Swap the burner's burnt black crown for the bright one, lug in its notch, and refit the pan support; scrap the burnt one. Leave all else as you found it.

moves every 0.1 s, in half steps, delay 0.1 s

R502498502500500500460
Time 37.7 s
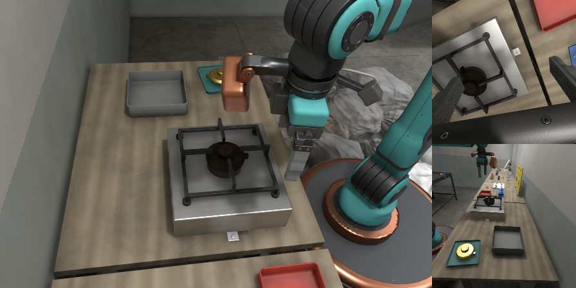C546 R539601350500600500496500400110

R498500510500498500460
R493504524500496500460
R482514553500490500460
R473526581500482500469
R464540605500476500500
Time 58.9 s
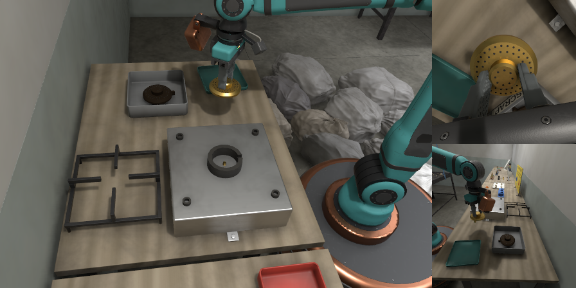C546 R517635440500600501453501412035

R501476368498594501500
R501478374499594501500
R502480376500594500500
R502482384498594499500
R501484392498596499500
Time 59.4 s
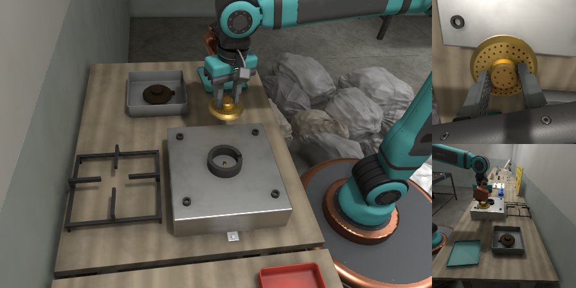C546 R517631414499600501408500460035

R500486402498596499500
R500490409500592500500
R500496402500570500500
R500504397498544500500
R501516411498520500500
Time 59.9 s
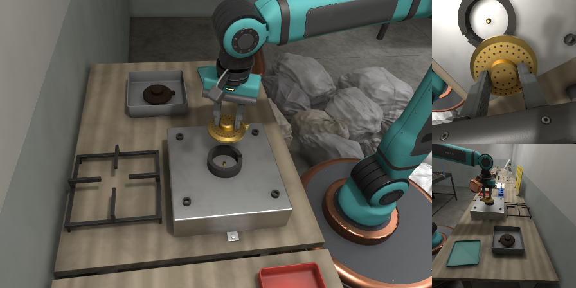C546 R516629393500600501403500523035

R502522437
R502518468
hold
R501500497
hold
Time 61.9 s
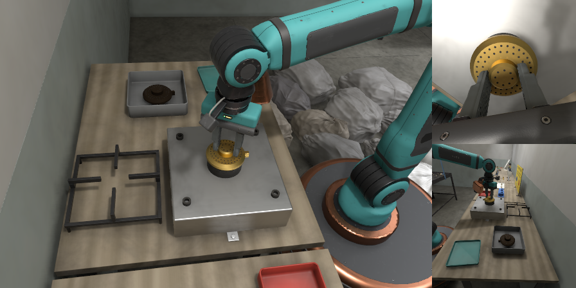C546 R516636380500600500405500533035

hold
hold
R503500501500500500527
hold
hold
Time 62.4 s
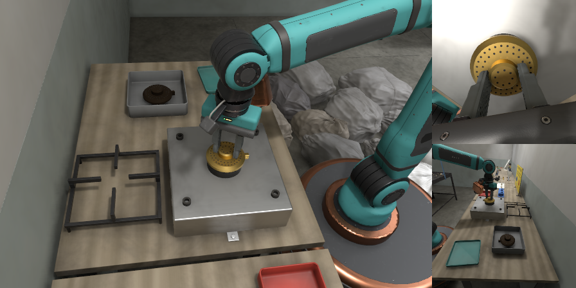C546 R516637380500600500405500533039

hold
R500494500
R497480499500496500500
R488464496500490500500
R455454486500482500500
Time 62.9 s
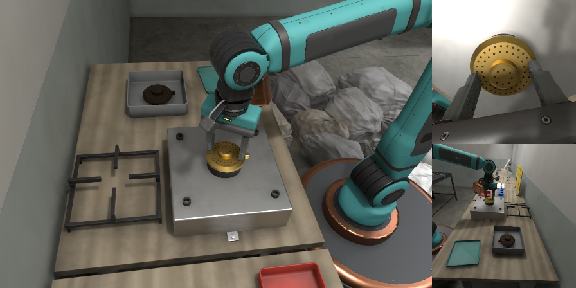C546 R516635380500600500405500531062

R421454475500474500500
R387474462500466500500
R370496459500460500473
R365516456500460500500
R364530455500462500500
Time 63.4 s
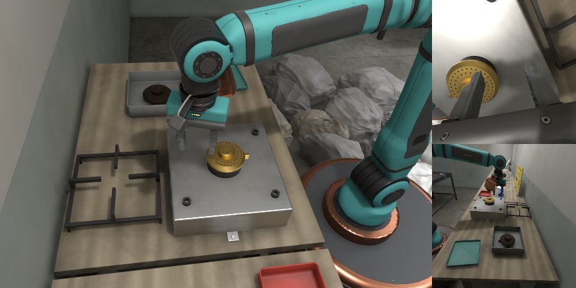C546 R495630373501600500400501508035

R366538455500466502500
R367542456498468502500
R369542457498474502500
R374542462498482502500
R397534469500490502500
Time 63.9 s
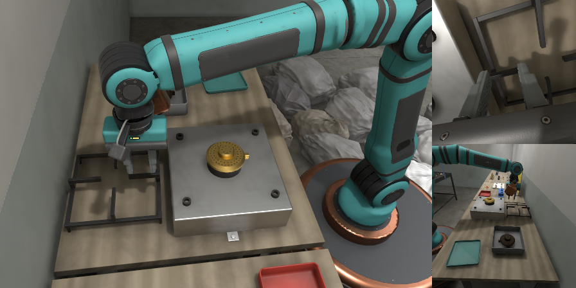C546 R470638365501600500401501488035

R424524478
R459512488
hold
R496500499
hold
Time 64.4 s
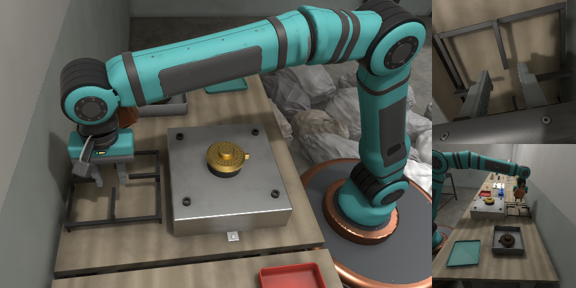C546 R457643361500600500401500485035

hold
R502510502
R502522502
R502542502
R502552502
R502550502
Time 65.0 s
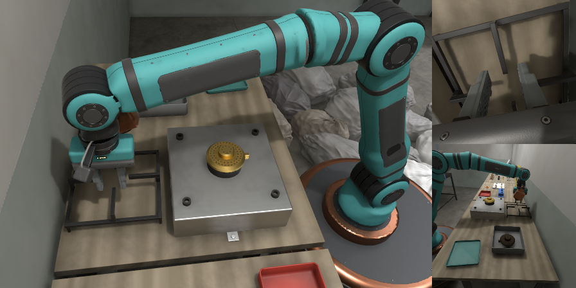C546 R457647361500600500401500485035

R502538502
R502522502
hold
hold
R502496500500500500465
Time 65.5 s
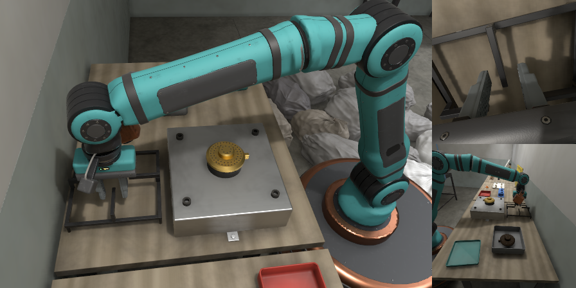C546 R457654361500600500401500485035

R502496500
hold
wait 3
R502486502
R504470503
R506436503
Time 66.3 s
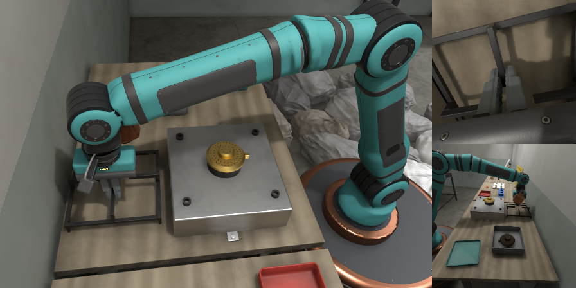C546 R457654361500600500401500485006

R514404504500500500500
R527376506
R547368509
R573376513
R597390517
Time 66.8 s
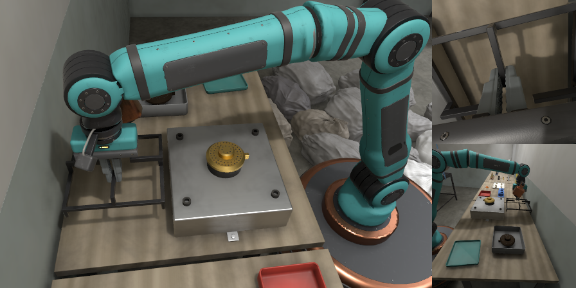C546 R460637361501600499401500485006

R618416520
R632438522
R640464524
R644480524
R646494527
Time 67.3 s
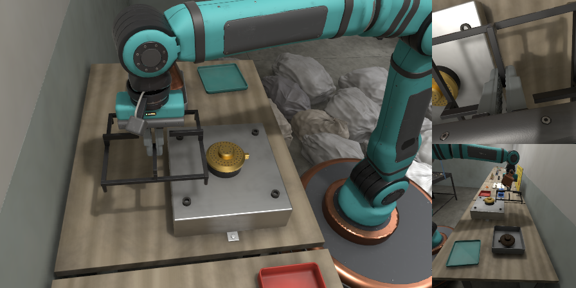C546 R483621365500600499401500485006

R646506527
R638526524
R622544521
R587552516
R551548510
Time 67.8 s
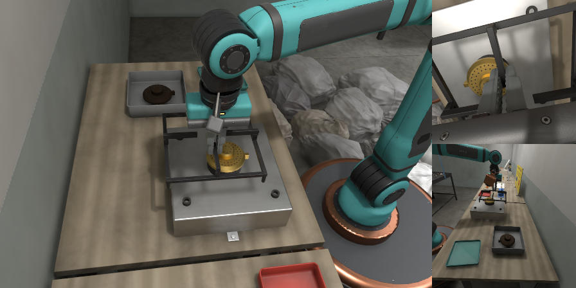C546 R511625369500600499401500485006

R523530506
hold
hold
hold
hold
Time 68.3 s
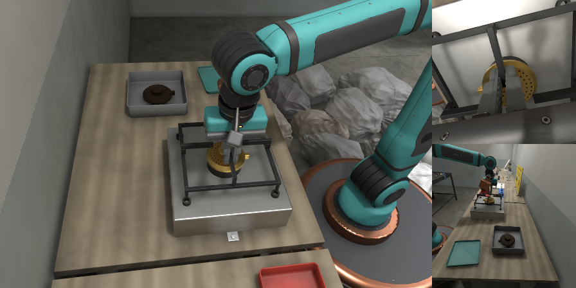C546 R518632370500600499401500485006

R502502502
R502508502
R502514502
R502516502
R502516502
R502514502
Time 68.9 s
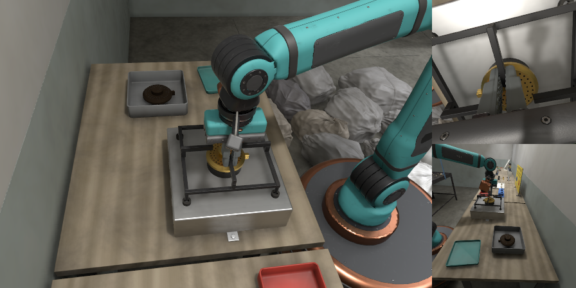C546 R518634370500600499401500485006

hold
hold
hold
R502502502498502500531
hold
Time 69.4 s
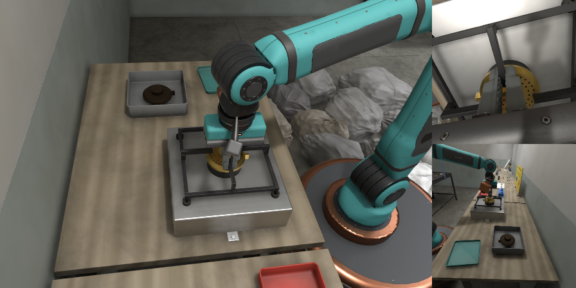C546 R518636370500600500401500485007

hold
hold
R502496500
R502486500
R502470500
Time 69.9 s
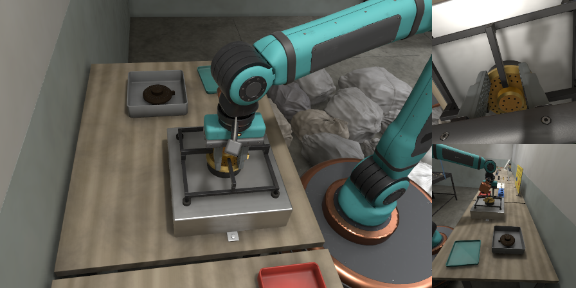C546 R518637371500600499401500486038

R502442500
R502416500
R503394492
R504384484500498500540
R508386473500498500540
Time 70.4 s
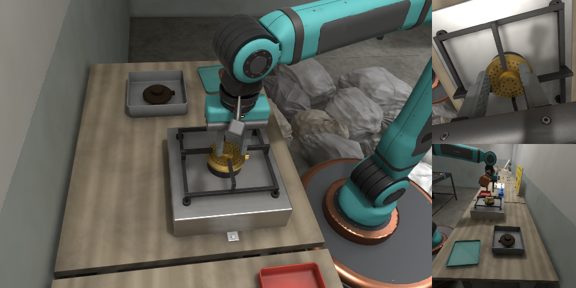C546 R518623370500600499401500486038

R509396467500500500540
R507418467500500500540
R506442475500500500540
R504468484500500498540
R503484494498500500540
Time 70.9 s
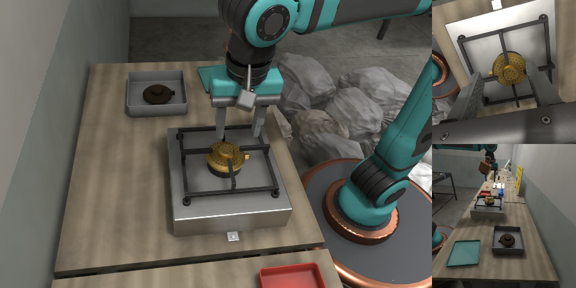C546 R519606364500600500401500485065

R504494499498500500534
hold
R504496503500500500500
R502498502
hold
R502498502
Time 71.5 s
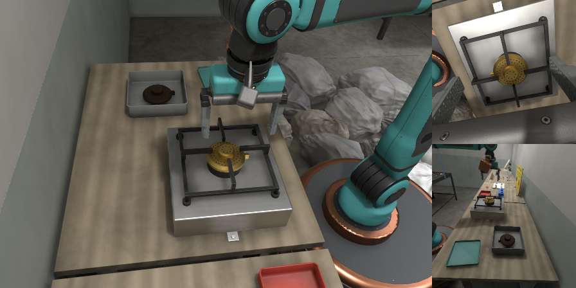C546 R519604363500600499401500485110

hold
hold
hold
hold
hold
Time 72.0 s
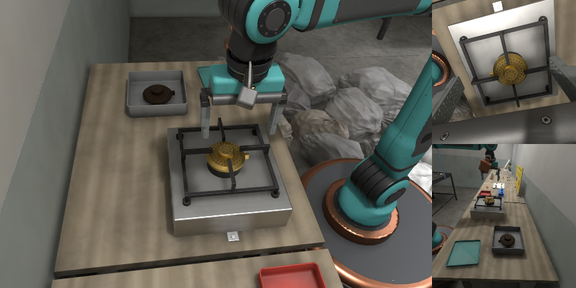C546 R519605363501600499401500485110

hold
hold
hold
hold
hold
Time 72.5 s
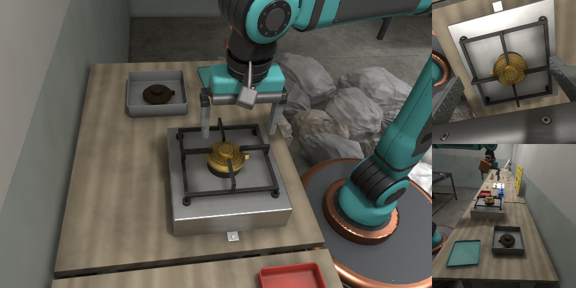C546 R519605363501600499401500485110

done
